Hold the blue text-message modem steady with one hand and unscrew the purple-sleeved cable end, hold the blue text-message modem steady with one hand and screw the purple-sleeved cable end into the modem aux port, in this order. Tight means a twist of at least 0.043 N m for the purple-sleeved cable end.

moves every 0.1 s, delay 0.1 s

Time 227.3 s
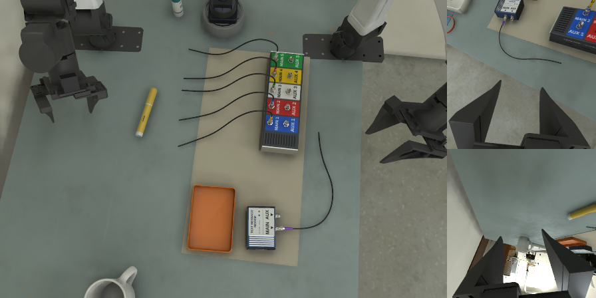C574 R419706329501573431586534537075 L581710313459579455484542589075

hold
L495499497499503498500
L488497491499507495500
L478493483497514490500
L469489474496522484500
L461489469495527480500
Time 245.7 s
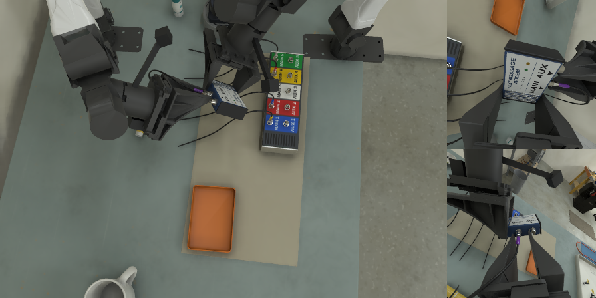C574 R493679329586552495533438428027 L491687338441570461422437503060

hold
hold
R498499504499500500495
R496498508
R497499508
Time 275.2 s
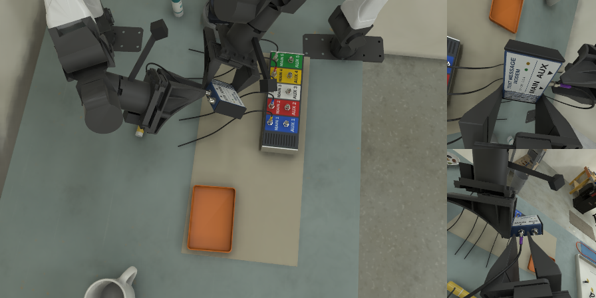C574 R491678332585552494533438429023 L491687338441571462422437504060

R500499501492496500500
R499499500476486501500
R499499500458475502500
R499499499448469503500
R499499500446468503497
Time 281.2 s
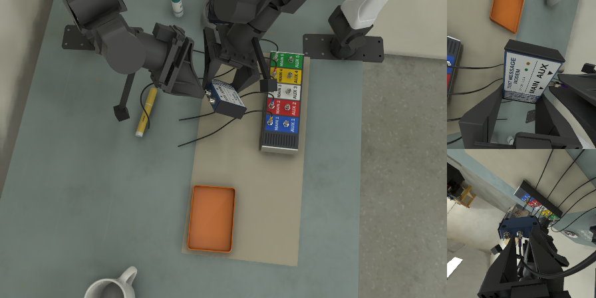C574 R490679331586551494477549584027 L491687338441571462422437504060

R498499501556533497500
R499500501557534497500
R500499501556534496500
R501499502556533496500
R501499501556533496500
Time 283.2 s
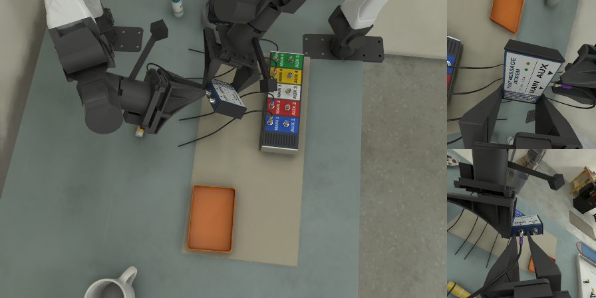C574 R491678332586552494533438429022 L491687338441571462422437504060

hold
hold
hold
hold
hold
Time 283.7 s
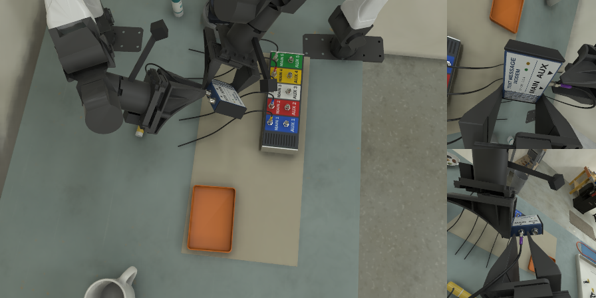C574 R491678332586552494533438429022 L491687338441571462422437504060

hold
hold
hold
hold
R499499500497498500485
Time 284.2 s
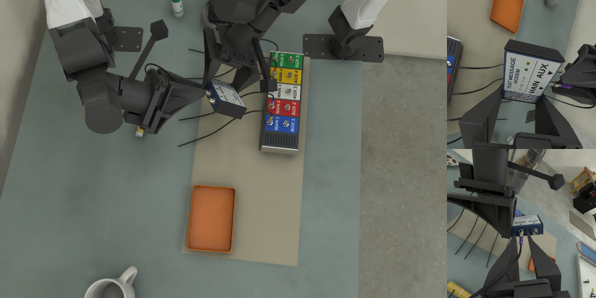C574 R491678332586552494533438429022 L491687338441571462422437504060

R499499500492495500500
R500499500476486501500
R500499500459475502497
R499500499448469503500
R499500499446468503500
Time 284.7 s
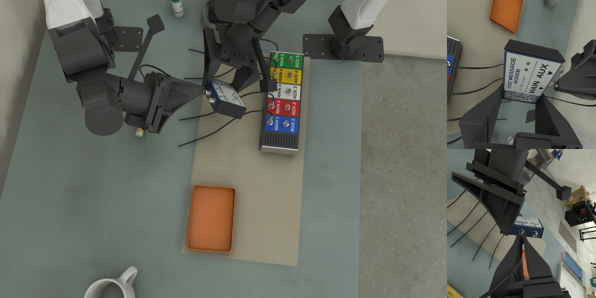C574 R490679332586551495544421457007 L491687338441571462422437504060

R499500499445468503500
R499500499446468503500
R499500499446468504500
R499500499446468504500
R499500499446468504500
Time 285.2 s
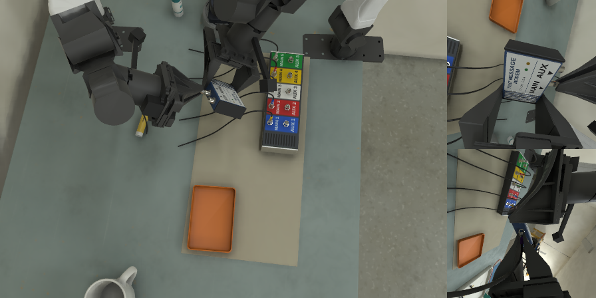C574 R490679332586551495543433561007 L491687338441571462422437504060

R499501499445468504500
R498501499445468504500
R498502499446468504500
R498502499447468504500
R498503499446468504500
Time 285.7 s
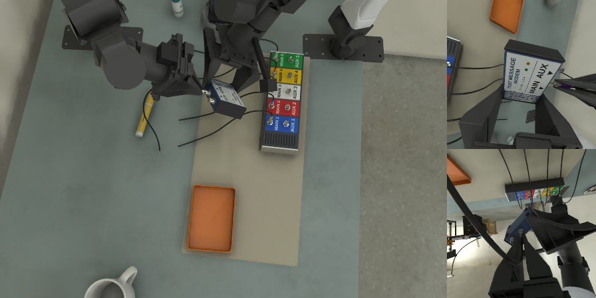C574 R491678331586550494490527596007 L491687338441571461422437504060

R499503499446468504500
R499503499450471505508
R499504499465480504500
R498504499486492502512
R499501501515509499500
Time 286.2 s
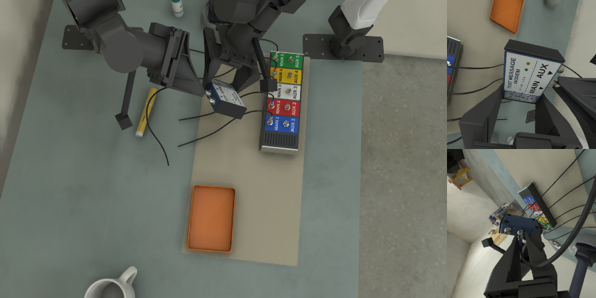C574 R490678330586551495455579541015 L491687338441571461422437504060

R498500501539524497500
R497499500552532497500
R499499502555532497500
R499500502556533497500
R499500502555533497500
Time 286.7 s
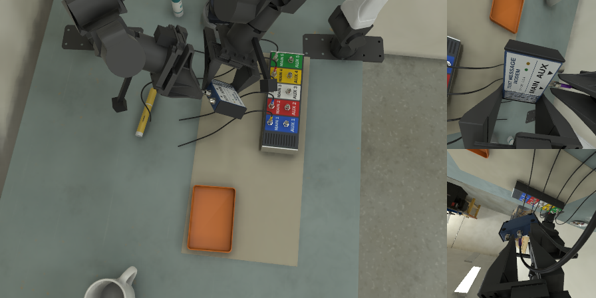C574 R490679331586551495487531594027 L491687338441571461422437504060

R499500502556533497500
R500499501556533496500
R501499501556534496500
R501499501555533497500
R502499500555533497500
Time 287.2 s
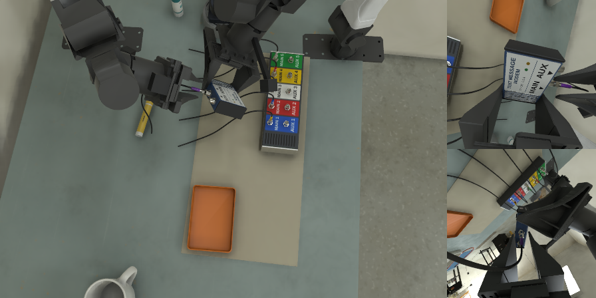C574 R489679332586551494536449578027 L491687338441571461422437504060

R502499499555533496500
R502500500556534496500
R502501500556533496495
R501501500556533496500
R500499500551531496500
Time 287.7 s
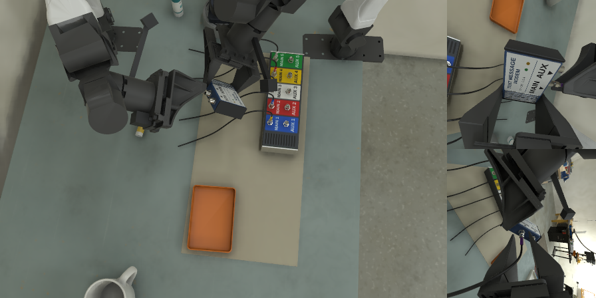C574 R490679332586551494549416478022 L491687338441571461422437504060

R500498500534520497500
R500498500514508499500
R500498500
hold
hold
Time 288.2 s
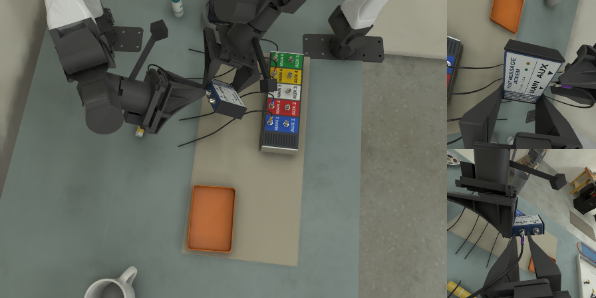C574 R491679332585552495533438429022 L491687338441571462422437504060

hold
hold
hold
hold
hold
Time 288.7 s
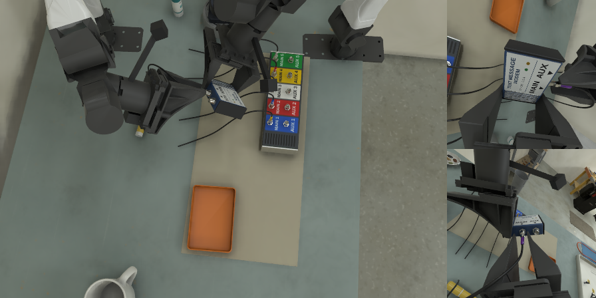C574 R490679332585552495533438429022 L491687338441571461422437504060

hold
hold
R500498500499501499485
hold
hold
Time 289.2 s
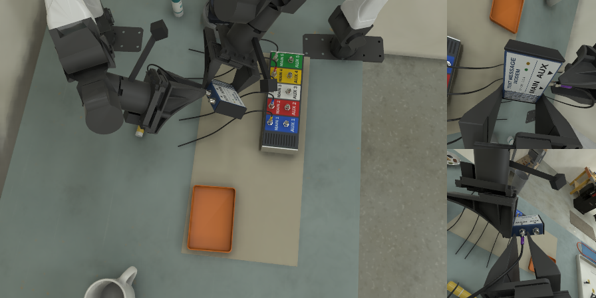C574 R491679332586551495533438429011 L491687338441571461422437504060

R499500500500500500497
hold
hold
R499499501489493501500
R499499501469481502500
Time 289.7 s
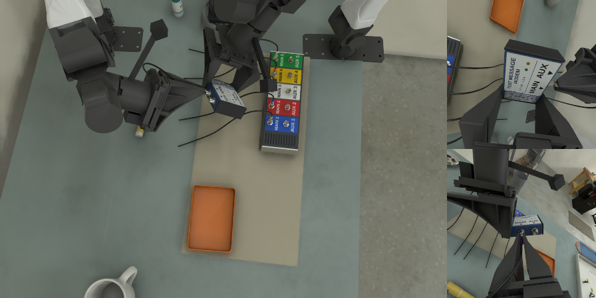C574 R491679332586551494532437429007 L491687338441571462422437504060

R499499501452471503500
R498500501445467504500
R498500501445467504500
R497500500445467504500
R497500500446466504500
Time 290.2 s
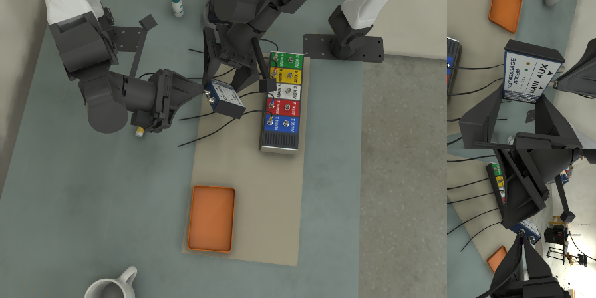C574 R490679332586551493552415509007 L491687338440571462422437505060

R497500500445466504500
R496501500445467504500
R496501500445467504500
R496501501445468504500
R496501501445468504500
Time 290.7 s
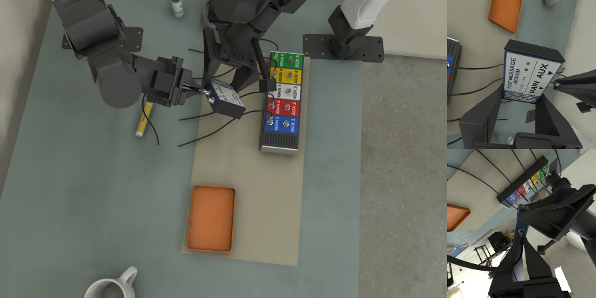C574 R490678331586550495522472593007 L491687338440571462422437505060

R495501501446468505500
R496502501446468505500
R496502500446468505500
R496502500446468505500
R494502500457475504500
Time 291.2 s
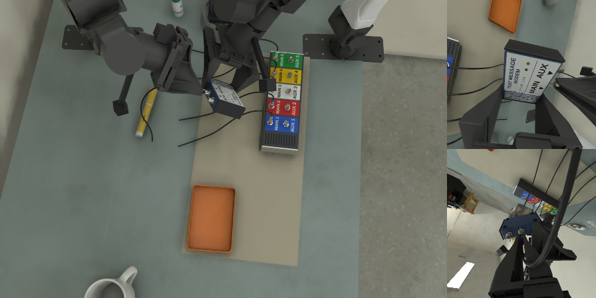C574 R490677331586550495468562572007 L491687338440570462422437505060

R492501501477487502500
R492501501
R494501501
hold
hold
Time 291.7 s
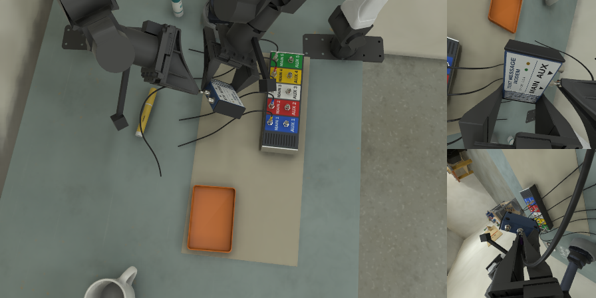C574 R488677331586551494454581535007 L491687338440571462422437505060

hold
hold
hold
hold
hold
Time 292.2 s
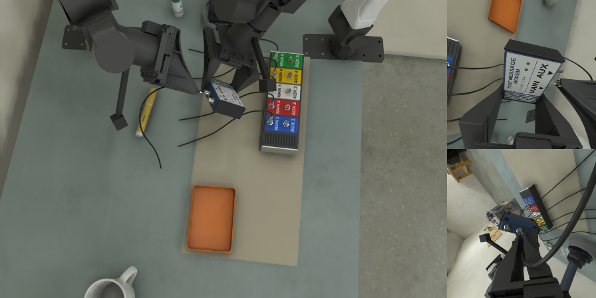C574 R488677331586551494454581535007 L491687338440571462422437505060

hold
hold
hold
R497497500
R495494499
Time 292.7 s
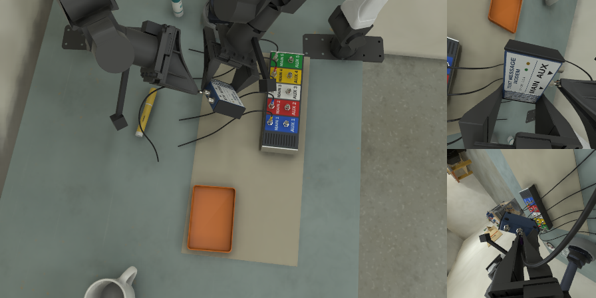C574 R488677331586551494454581535007 L491687338440571462422437505060

R496490496499501500500
R498487494499502500500
R501487492499502500500
R503489492500502500500
R504492492500502500500
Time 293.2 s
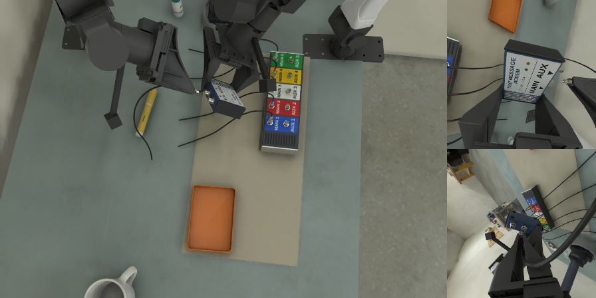C574 R487673328586551492454582535007 L491687338440571462422437505060

R505496493500502500500
R507499496
R507501497
R506501498
R506501498
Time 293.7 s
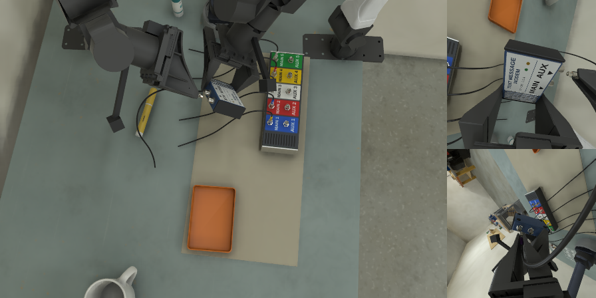C574 R489672327585552491455581537007 L491687338440571462422437505060

R504502498
hold
hold
hold
hold
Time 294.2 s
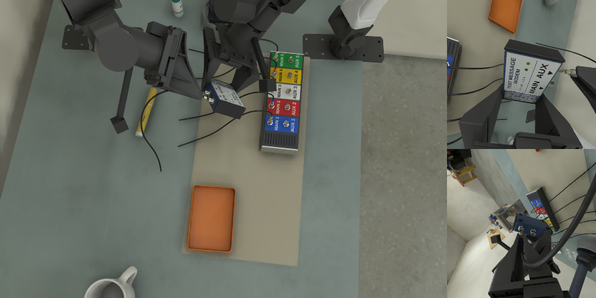C574 R490672326586551491455582536007 L491687338440571462422437505060

hold
hold
hold
hold
R500502498
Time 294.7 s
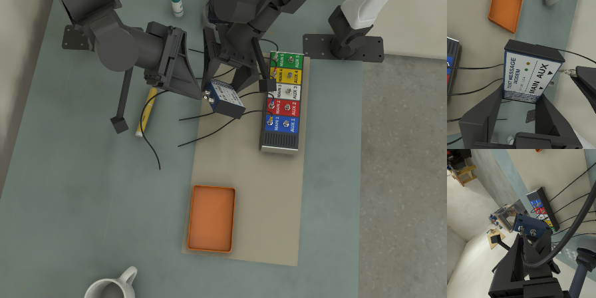C574 R490672326586551491455582536007 L491687338440570462422437505060

hold
R503502498
R504503498
R505504498500501500500
R505503499
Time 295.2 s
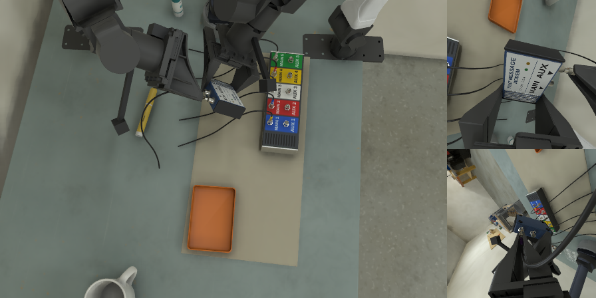C574 R491673325585551491455581536007 L491687338440570462422437505060

R505503499
R504503499
R504504499
hold
hold
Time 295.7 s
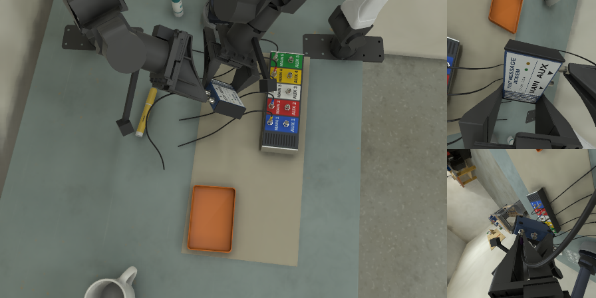C574 R493673325585551490455582537007 L491687338441571461422437505060

hold
hold
hold
R502503499521513498500
R502504499542526495500
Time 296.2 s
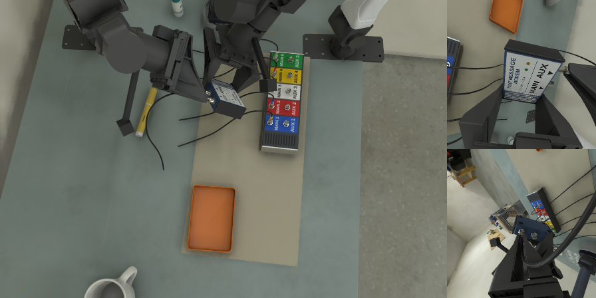C574 R493674325586551490456581539007 L491687338441571462422437505060

R502504499554532494500
R501504500556533494500
R502503502556532495500
R502502502556533494500
R502502503556533494500
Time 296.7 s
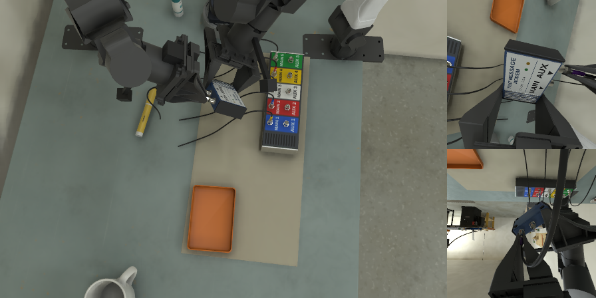C574 R493675325585551490504514599007 L491687338441571462422438505060

R502501503556532494500
R502501503557532493500
R502500503557532493500
R503499502557533493500
R503499502557533493500
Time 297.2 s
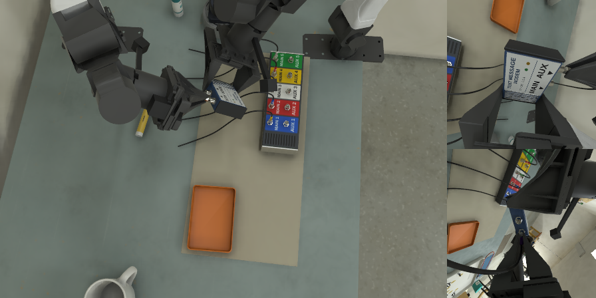C574 R493676326585551490548430553007 L491687338441571462422438505060

R503499502556533493500
R503499501555532493500
R503499500554533493500
R502499499551531494500
R499497500533520496500
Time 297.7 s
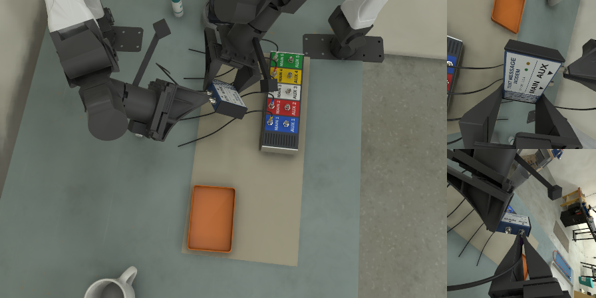C574 R493675327585552490539426446007 L492688338442572461421438504060

R496496500513508498500
R496496501
hold
hold
hold
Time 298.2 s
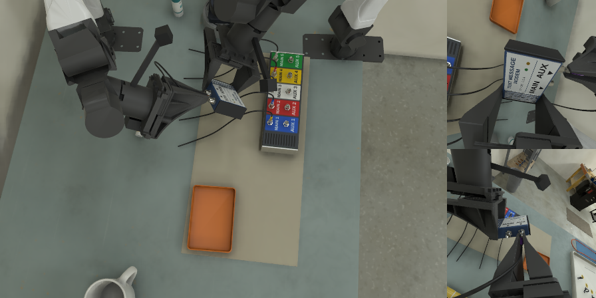C574 R492675326585551491530438428007 L491687338441571461422438505060

hold
hold
hold
hold
hold
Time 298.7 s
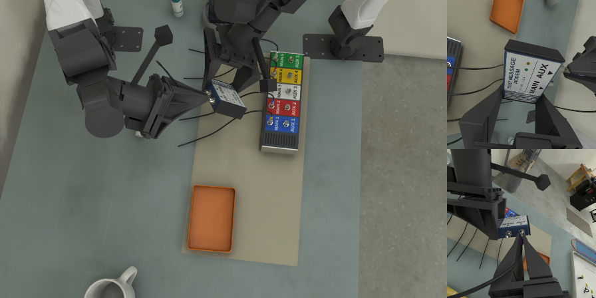C574 R492675326585551491530438428007 L491687338441571461422438505060

hold
hold
hold
hold
R498497502499500499508
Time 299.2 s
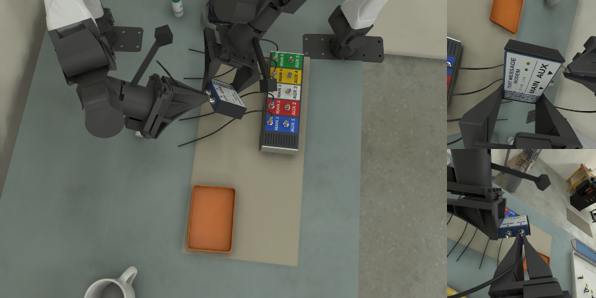C574 R492675326585551491530438428007 L491687338441571461422438505060

hold
hold
R498498501500500500500
R498498501500500500512
R499497501486492501500
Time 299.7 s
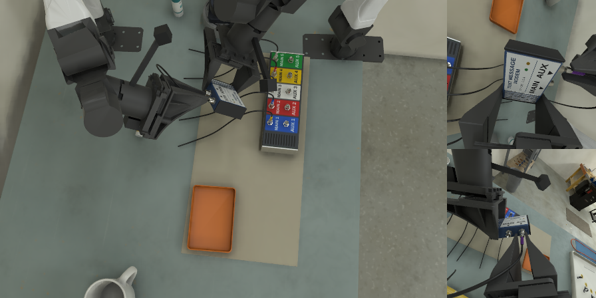C574 R492675326585551490529438427025 L491687338441571461422438505060

R499496502465480503500
R499497500451471505500
R499499499446467506500
R500501500446467506500
R499501500445467506500
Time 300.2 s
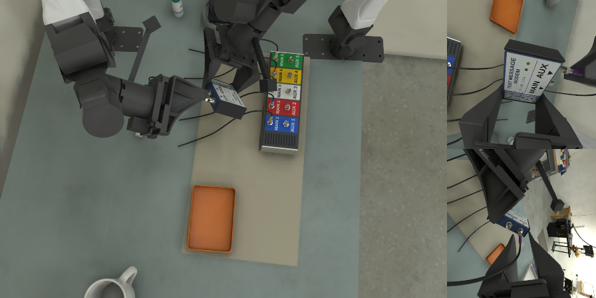C574 R492674327586550490551414497027 L491687338441571461422438505060

R500501499444467506500
R500499498445467506500
R501498499444467506500
R501497499444468506500
R501497500444468506500
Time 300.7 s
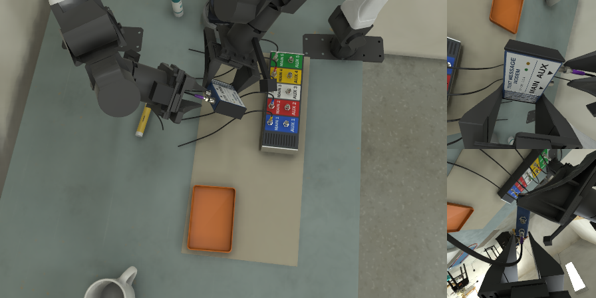C574 R492674326586551491530464588027 L491687338441571461422438505060

R501498499444467506500
R502500499445467505500
R502500498444467505495
R502500499443467505500
R502498499444467505500
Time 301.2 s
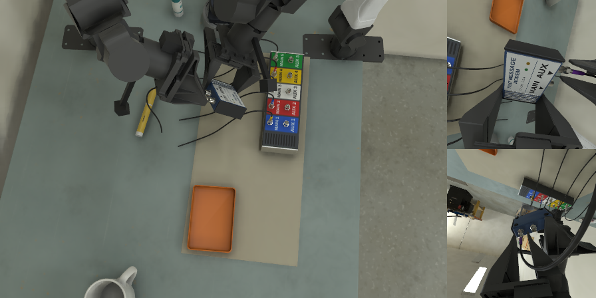C574 R492674326586551491476555580022 L491687338441571461422438505060

R502498500457475504500
R502498500478487502500
hold
hold
hold
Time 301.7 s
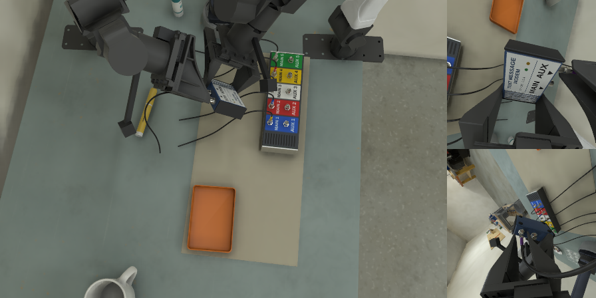C574 R493674325586551491455582537022 L491687338441571461422438505060

hold
R500499500501501499485
R500499500506504499500
R501500501523514497500
R499500500541525496497
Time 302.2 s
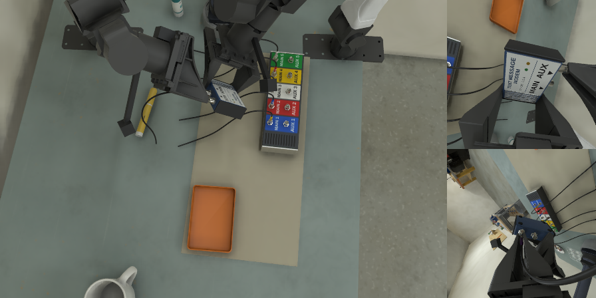C574 R493674325586551491458579544008 L491687338441571461422438505060

R499500501552530495500
R500500503554531495500
R500500504555532494500
R500500504555532494500
R501500504555531494500
